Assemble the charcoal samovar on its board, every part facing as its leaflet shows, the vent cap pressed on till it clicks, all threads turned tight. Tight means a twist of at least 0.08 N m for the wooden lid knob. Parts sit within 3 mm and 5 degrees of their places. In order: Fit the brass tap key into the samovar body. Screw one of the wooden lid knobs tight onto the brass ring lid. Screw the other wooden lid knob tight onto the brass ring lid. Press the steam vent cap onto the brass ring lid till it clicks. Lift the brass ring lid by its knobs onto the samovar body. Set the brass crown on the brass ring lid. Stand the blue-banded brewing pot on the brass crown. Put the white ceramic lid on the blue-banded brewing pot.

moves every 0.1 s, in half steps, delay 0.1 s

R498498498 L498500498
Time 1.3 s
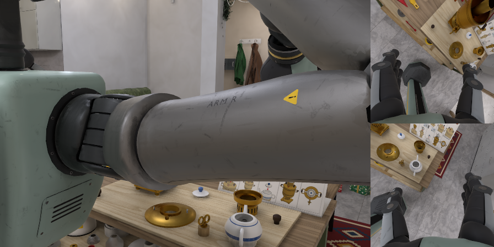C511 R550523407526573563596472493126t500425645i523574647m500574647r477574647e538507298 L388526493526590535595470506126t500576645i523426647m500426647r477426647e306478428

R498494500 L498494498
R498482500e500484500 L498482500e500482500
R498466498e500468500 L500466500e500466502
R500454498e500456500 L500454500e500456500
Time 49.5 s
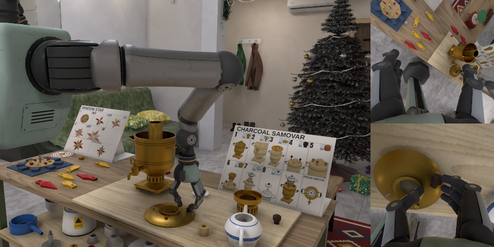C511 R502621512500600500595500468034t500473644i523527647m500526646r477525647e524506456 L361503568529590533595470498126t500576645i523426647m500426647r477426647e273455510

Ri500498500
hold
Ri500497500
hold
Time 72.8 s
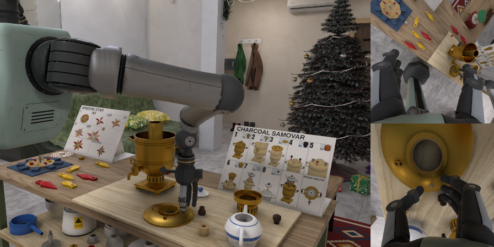C511 R502621512500600500515500599035t500473645i523525647m500526647r477526646e524520450 L361503568529590533595470498126t500576645i523426647m500426647r477426647e273455510

R502498498498390502500e501480508
R500498498498392502500
R500500498498394500500
R500500498500392500500
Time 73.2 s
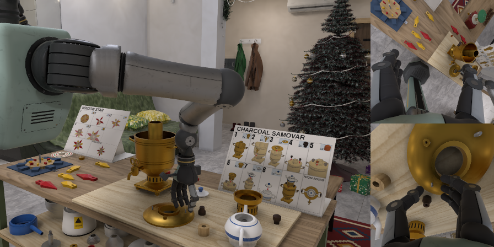C511 R502622512500600500431500572035t500473645i523525647m500526647r477526646e525516451 L361503568529590533595470498126t500576645i523426647m500426647r477426647e273455510

R500498500500392502500e499482510
R500498498498392502500
R500498498498392500500
R500500498498394500500e497482514
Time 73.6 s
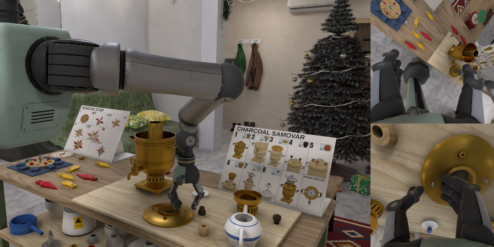C511 R502622512500600500400500499035t500473645i523525647m500526647r477526646e524512453 L361503568529590533595470498126t500576645i523426647m500426647r477426647e273455510

R500498498500392502500
R500498498500390502500
R498500498498394500500e497480514
R498498498498400500500
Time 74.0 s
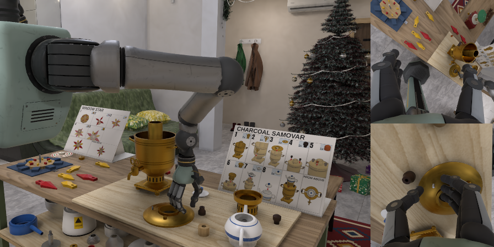C511 R502622512500600500432500426035t500473645i523525647m500526647r477526646e524508455 L361503568529590533595470498126t500576645i523426647m500426647r477426647e273455510

R500498498500438500500
hold
hold
R500498498500500500500
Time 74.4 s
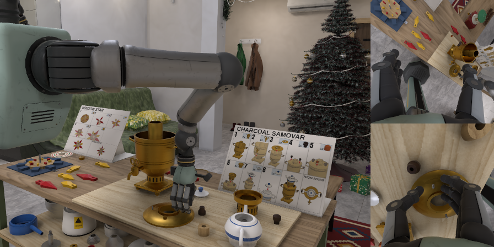C511 R502622512500600500455500411035t500473645i523525647m500526647r477526646e524507456 L361503568529590533595470498126t500576645i523426647m500426647r477426647e273455510

hold
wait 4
R494498498t500503500i500496500m500496500r500497500
R492496499t500505500i500495500m500495500r500495500
Ri500495500m500495500
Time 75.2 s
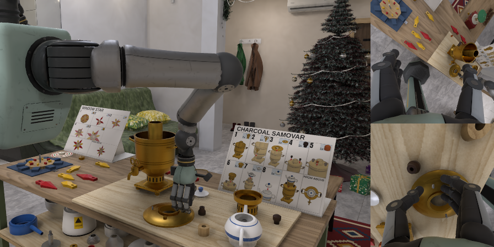C511 R501621512500600500455500411033t500474645i523524647m500524647r477524646e524507456 L361503568529590533595470498126t500576645i523426647m500426647r477426647e273455510

R498498500t500505500i500495500m500495500r500495500
Rt500505500i500495500m500495500r500495500
R500500500t500505500i500495500m500495500r500495500
Rt500505500i500495500m500495500r500495500
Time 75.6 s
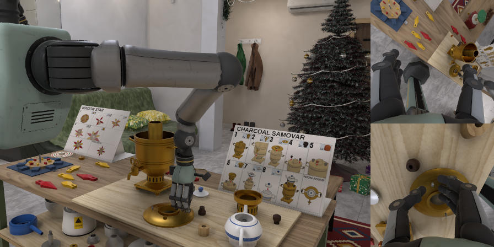C511 R501621513500600500455500411021t500479645i523518647m500518647r477518646e524507456 L361503568529590533595470498126t500576645i523426647m500426647r477426647e273455510

R500498500t500505500i500495500m500495500r500495500
R500498500t500505500i500495500m500495500r500495500
R502498500t500505500i500495500m500494500r500495500
Rt500505500i500495500m500494500r500495500
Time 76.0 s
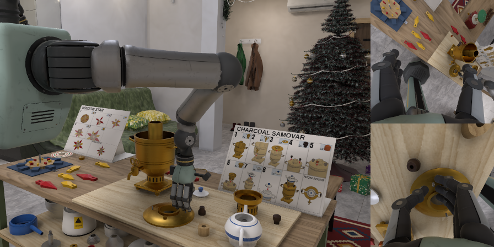C511 R501621513500600500455500411010t500485645i523512647m500512647r477513647e524507457 L361503568529590533595470498126t500576645i523426647m500426647r477426647e273455510

R500500500t500505500i500495500m500494500r500495500
R500500500t500505500i500495500m500494500r500495500
R500500500500504500500t500505500i500495500m500499500r500495500
R502500500500516500500t500505500m500499499r500496500
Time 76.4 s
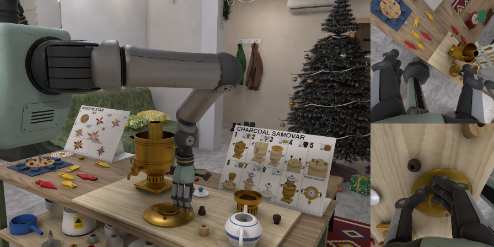C511 R501621513500600500455500411000t500490645i523507647m500508648r477507647e523507457 L360503568529590533595470498126t500576645i523426647m500426647r477426647e273455510

R502502500500530500500t500502499i500498499m500495498r500499499
R502504498502546500500t500510494i500495497m500490496r500496497
R502504498502558500500t500518489i500491495m500485494r500491495
R504504498502562500500t500523485i500488494m500481492r500488494e500512498
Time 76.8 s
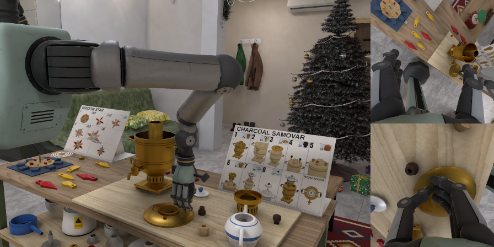C511 R501622513500600500437500423000t500494644i523503646m500509647r477504646e524508456 L360503568529590533595470498126t500576645i523426647m500426647r477426647e273455510

R504504498500562498500t500516491i500494497m500485494r500494497
R504504496500560498500t500508495i500500501m500487495r500500501
R502504494502558498500t500501499i500505503m500490496r500505503
R505502492502558500500t500495501i500508504m500493498r500508504
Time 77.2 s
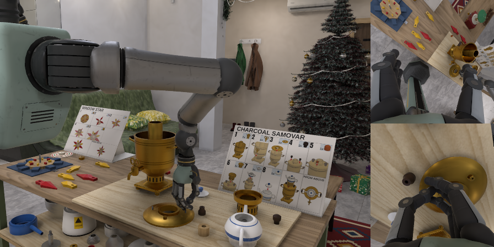C511 R502622513500600500407500463000t500499641i523495642m500510648r477496642e524511454 L360503568529590533595470498126t500576645i523426647m500426647r477426647e273455510

R503502492500556500500t500495501i500507503m500495498r500507503
R502502494500556498500t500496501m500495499e500506498
R502502494500558498500m500495499
R503502492500556500500t500502499i500500501m500494498r500500501
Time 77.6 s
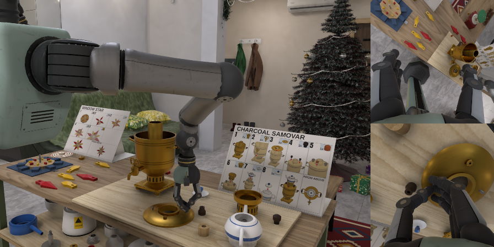C511 R502622513500600500400500505000t500493643i523502646m500508648r477503645e524513453 L360503568529590533595470498126t500576645i523426647m500426647r477426647e273455510

R505502492500552500500t500502499i500499500m500494498r500499500
R505498492500534498500r500499500
R502494494500514498500t500500501i500501500m500496499r500501500
R502496494500512500500m500495499
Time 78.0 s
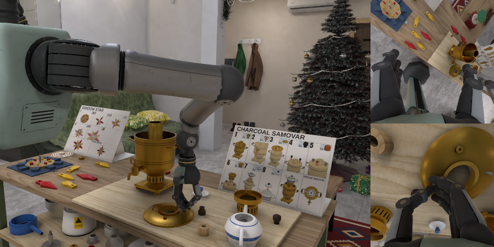C511 R503622512500600500406500535000t500493642i523502646m500508648r477503646e525514452 L360503568529590533595470498126t500576645i523426647m500426647r477426647e273455510

R500496496500522500500
R500498496500528500500t500505498i500498499m500493497r500498499
R498500496500526500500t500505498i500498499r500498499
R498500496500514500500t500502500i500501500m500495498r500501500
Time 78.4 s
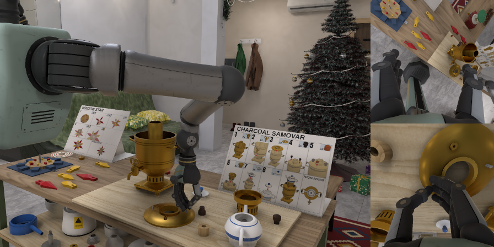C511 R503621512500600500413500550000t500493643i523502646m500507648r477503646e525515451 L361503568529590533595470498126t500576645i523426647m500426647r477426647e273455510

Rt500501500i500501500m500496498
R500498498t500501500r500501501
Rt500501499
hold
R500498498500502500500
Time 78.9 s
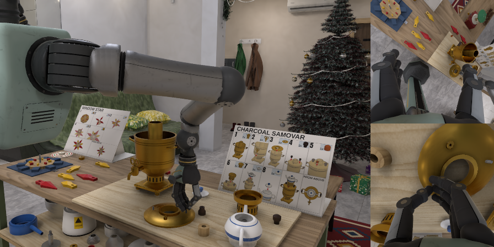C511 R503621512500600500415500553000t500493643i523503646m500507648r477504646e525515450 L361503568529590533595470498126t500576645i523426647m500426647r477426647e273455510

Rt500501500m500496499
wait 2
Rt500499500i500502501m500498499r500502500
Rt500491501i500511502m500507500r500510501
Rt500483501i500517501m500514499r500517500
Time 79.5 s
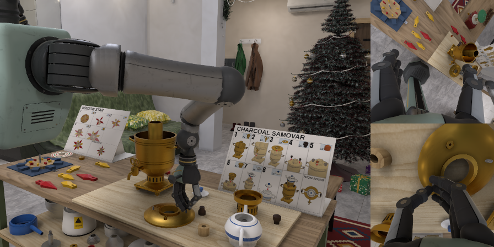C511 R503621512500600500416500554000t500491644i523505646m500508648r477506646e525515450 L361503568529590533595470498126t500576645i523426647m500426647r477426647e273455510

Rt500481501i500516500m500519499r500519500
Rt500487500i500515500m500514499
Rt500493500i500509500
hold
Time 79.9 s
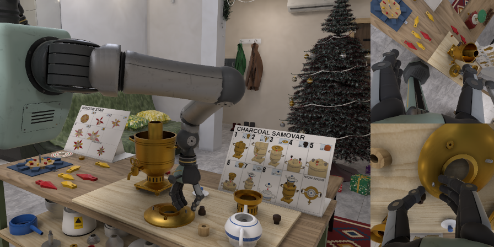C511 R503621511500600500416500554033t500474645i523524647m500525647r477524646e525515450 L361503568529590533595470498126t500576645i523426647m500426647r477426647e273455510

hold
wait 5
R498500500502498498500
R498500500500484500500
R498498498500468500500e499488508
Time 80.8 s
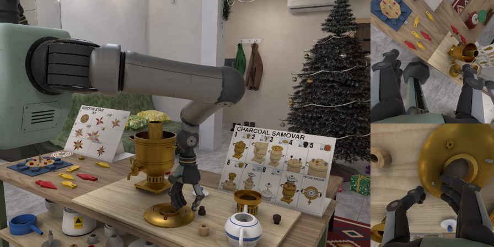C511 R503621512500600500415500553035t500473645i523525647m500526647r477525646e525515450 L361503568529590533595470498126t500576645i523426647m500426647r477426647e273455510

R500498498500446500500
R498498498500428500500
R498500498498420500500
R498500500498418502500
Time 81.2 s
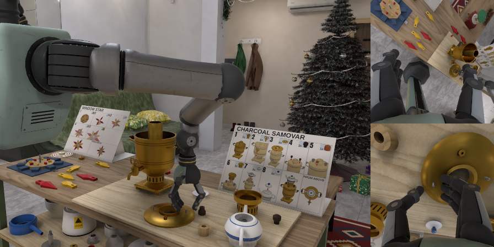C511 R503621512500600500402500517035t500473645i523525647m500526647r477525646e525513451 L361503568529590533595470498126t500576645i523426647m500426647r477426647e273455510

R498498500500416502500
R498498498500418500500e499480508
R498498498500418500500
R498498500500424500500
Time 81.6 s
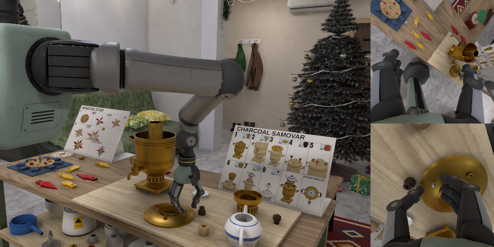C511 R502622512500600500414500450035t500473645i523525647m500526647r477525646e525509454 L361503568529590533595470498126t500576645i523426647m500426647r477426647e274456510

R498498498500454500500
R498500498
R500500498500498500500
hold
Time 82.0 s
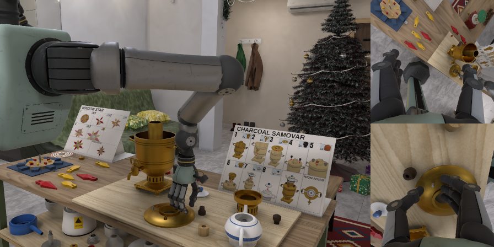C511 R502621512500600501431500427035t500473645i523525647m500526647r477525646e524508454 L361503568529590533595470498126t500576645i523426647m500426647r477426647e274456510

hold
hold
R498498500500500500500
hold
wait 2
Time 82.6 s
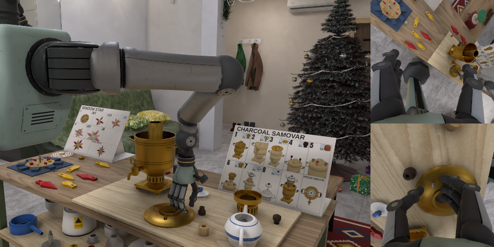C511 R502621512500600500431500427035t500473645i523525647m500526647r477525646e524508454 L361503568529590533595470498126t500576645i523426647m500426647r477426647e274456510

R500490498
R500482496
R498472496
R497468494
R493476487
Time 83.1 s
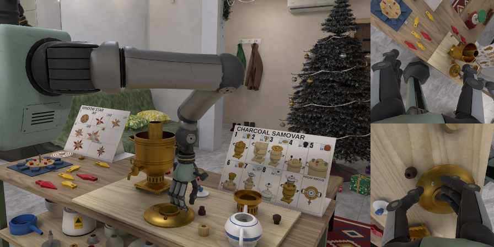C511 R502618512500600500431500427035t500473645i523525647m500526647r477525646e525507453 L361503568529590533595470498126t500576645i523426647m500426647r477426647e274456510

R490492479
R492512481
R495526488
R499528494
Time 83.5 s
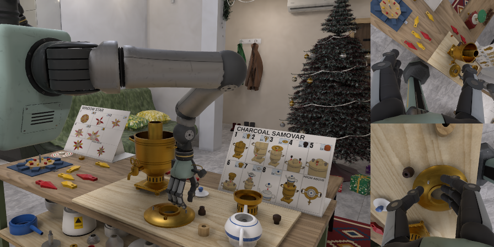C511 R500616509500600500431500427035t500473645i523525647m500526647r477525646e525506451 L360503567529590533595470498126t500576645i523426647m500426647r477426647e274456510

R498520498t500502500i500498500m500498500r500499500
R498510500t500505500i500495500m500495500r500495500
Ri500495500m500495500
Rt500505500i500495500m500495500r500495500
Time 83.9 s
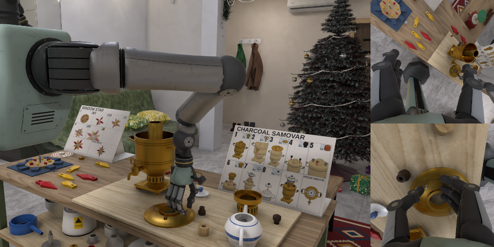C511 R500621508500600500431500427030t500475645i523523647m500523647r477523646e525509452 L361503568529590533595470498126t500576645i523426647m500426647r477426647e274456510

R502498498t500505500i500495500m500495500r500495500
R502498500t500505500i500495500m500495500r500495500
Rt500505500i500495500m500495500r500495500
R500500500t500505500i500495500m500495500r500495500
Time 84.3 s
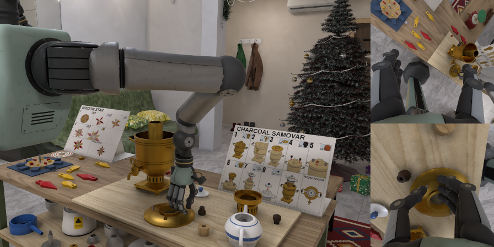C511 R500621508500600500431500427020t500480645i523518647m500518647r477518646e525509452 L361503568529590533595470498126t500576645i523426647m500426647r477426647e274456510

Rt500505500i500495500m500495500r500495500
R500500500t500505500i500495500m500495500r500495500
Rt500505500i500495500m500495500r500495500
R502500500t500505500i500495500m500495500r500495500
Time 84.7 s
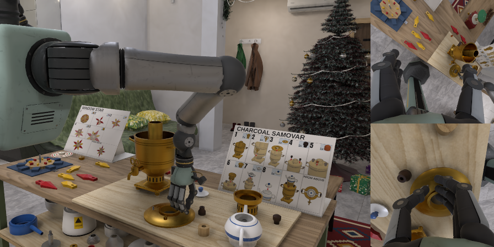C511 R500621509500600500431500427009t500486645i523512647m500512647r477512647e525509452 L361503568529590533595470498126t500576645i523426647m500426647r477426647e274456510

Rt500505500i500494500m500495500r500495500
R500502498t500505500i500495500m500494500r500495500
R500502498500504500500t500502499i500499499m500499499r500499499
R500502498500516500500t500510494i500496497m500495497r500496497e497500508
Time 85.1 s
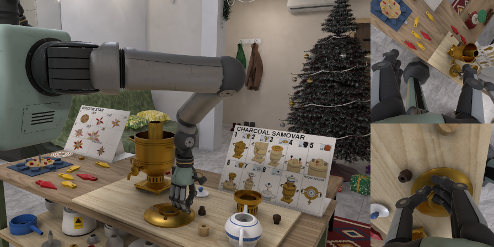C511 R501622509500600500431500427000t500490645i523506647m500507647r477507647e525509452 L361503568529590533595470498126t500576645i523426647m500426647r477426647e274456510

R500504496500530500500t500519489i500491495m500491495r500492495
R500502496500540500500t500526484i500488494m500487493r500488494
R500500494500546500500t500521487i500492496m500488494r500492496
R500498494500548500500t500513493i500499500m500490496r500499500
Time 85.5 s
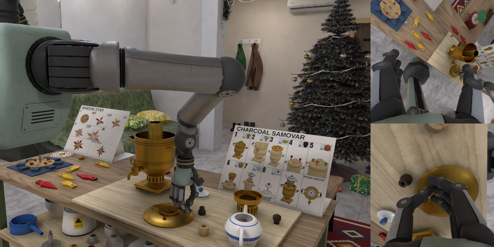C511 R501622509500600500416500446000t500497642i523496642m500508646r477497641e525510452 L361503568529590533595470498126t500576645i523426647m500426647r477426647e273455510

R500498496502548500500t500504497i500505503m500492497r500505503
R502498498502548498500t500499500i500508504m500495498r500508504
R502498496500548500500t500494502i500508504m500497500r500508504
R500500496500548500500m500498500e500504498
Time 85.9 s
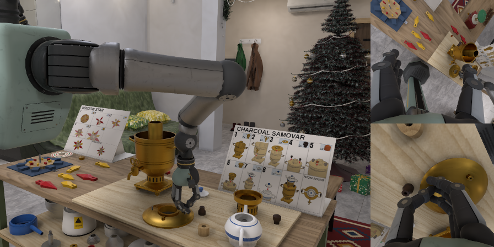C511 R501622509500600500402500480000t500495642i523500644m500509647r477501644e525512450 L361503567529590533595470498126t500576645i523426647m500426647r477426647e273455510

R500498496500546500500
R500494498500528500500t500504498i500499499m500496498r500499500
R500492498502510500500t500510495i500495498m500493497r500495498
R500494498502512498500t500511495i500495498m500492497
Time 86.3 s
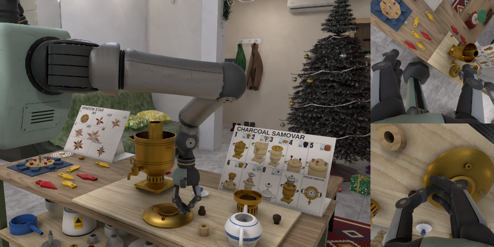C511 R502622508500600500400500506000t500492643i523504646m500508647r477505646e525513449 L361503568529590533595470498126t500576645i523426647m500426647r477426647e273455510

R500496498500522498500t500507497i500498499m500493498r500498499
R500498498500526500500t500499501i500503501m500497499r500503501
R500498498500526500500t500496502i500505502m500498499r500505502
R500500496500516500500t500496501
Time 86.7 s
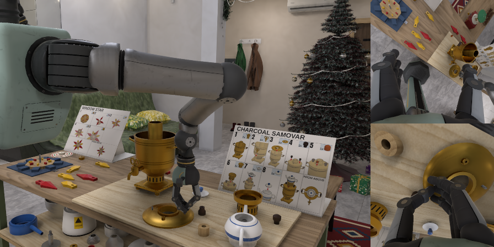C511 R502621508500600500402500520000t500496642i523501644m500509647r477502644e526513448 L361503568529590533595470498126t500576645i523426647m500426647r477426647e273455510

hold
Rt500502499i500499500m500496499r500499500
Rt500504498i500498499
Rt500505498m500496498r500498499
Rt500502500i500499500m500497499r500499500
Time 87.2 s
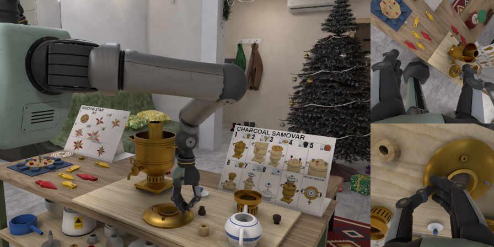C511 R502621508500600500404500527000t500492643i523504646m500508647r477505646e526513448 L361503568529590533595470498126t500576645i523426647m500426647r477426647e273455510

Rt500499501i500502501m500499500r500501501
Rr500502501
hold
Rm500498499r500501500
hold
Rt500501500
Rt500496501i500505501m500503500r500505501
Rt500487502i500514501m500511500r500514501
Rt500481501i500519500m500515500r500517500
Ri500516500m500516500r500515500
Ri500510500
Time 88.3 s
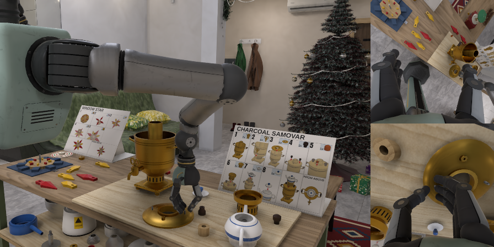C511 R502621508500600500404500527020t500480645i523518647m500518647r477519647e526513448 L361503568529590533595470498126t500576645i523426647m500426647r477426647e273455510

Rr500505500
Rm500502500
hold
Rt500499500
hold
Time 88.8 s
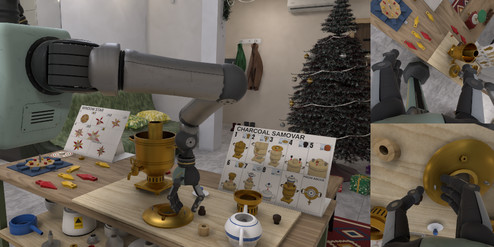C511 R502621508500600500404500527035t500473645i523525647m500526647r477525647e526513448 L361503568529590533595470498126t500576645i523426647m500426647r477426647e273455510

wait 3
R498498500
R493498507
R491498513500498500500
R493498509500486500500
R496498502500468500500
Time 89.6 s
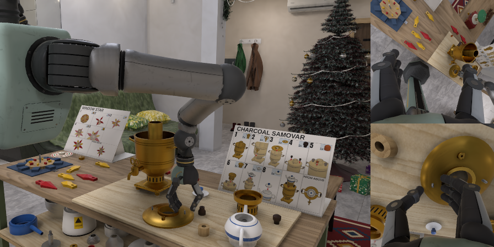C511 R501621510500600500403500525035t500473645i523525647m500526647r477526647e525514450 L361503568529590533595470498126t500576645i523426647m500426647r477426647e273455510

R498500498500444500500e499486508
R500500498500426500500
R500498498500418502500
R498498498498418502500
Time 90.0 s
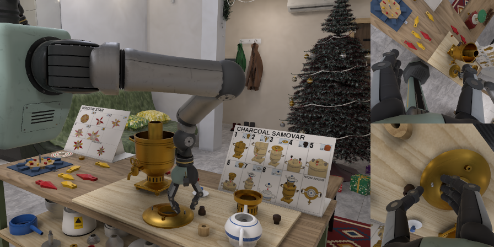C511 R500621510500600500404500472035t500473645i523525647m500526647r477526647e525511452 L361503568529590533595470498126t500576645i523426647m500426647r477426647e273455510

R500500498498418500500
R500500500500422500500e497484514
R500500498500450500500
hold
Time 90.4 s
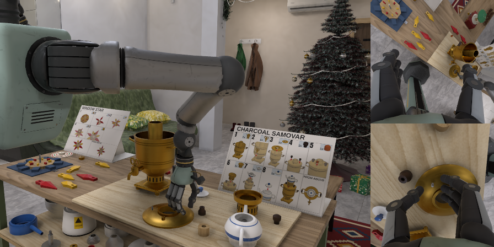C511 R500621510500600500430500428035t500473645i523525647m500526647r477526647e525508454 L361503568529590533595470498126t500576645i523426647m500426647r477426647e273455510

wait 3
R500498498500500500500
hold
hold
R495500488
